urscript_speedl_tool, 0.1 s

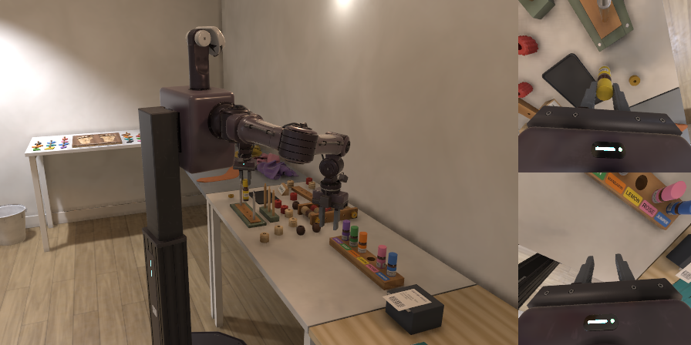R 237 619 1382, 0 100 0, 83 0 -56, 40. L -69 711 2106, 2 100 7, -96 0 27, 28. Base. Camera 809, 0 30 95, 100 0 0

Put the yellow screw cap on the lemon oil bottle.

speedl(in_tool([0.000, 0.000, 0.000, 0.00, 0.00, 0.00]), a=5) # right
rq_move(163) # right
speedl(in_tool([0.001, -0.004, 0.004, -0.06, 0.06, -0.01]), a=5) # left
rq_move(252) # left
set_base([0.000, 0.000, 0.00])
